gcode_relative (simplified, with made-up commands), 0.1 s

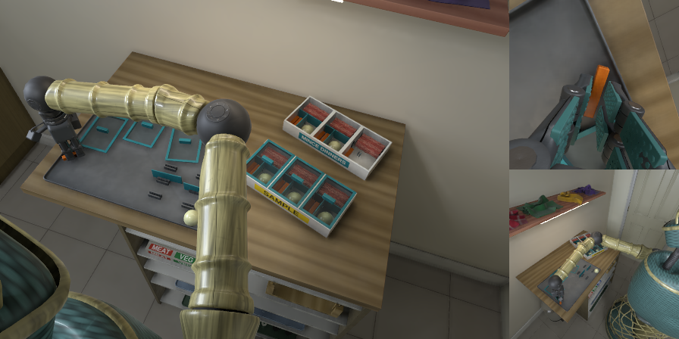R 659 336 29, 2 3 -100, 79 62 3, 17. Base. Camera 43 -258 954, 58 5 -82, 16 -99 5

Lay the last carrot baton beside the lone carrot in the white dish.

G91 G1 X-0.1 Y-0.2 Z-0.3 A0.0 B0.0 C0.0 S8.8
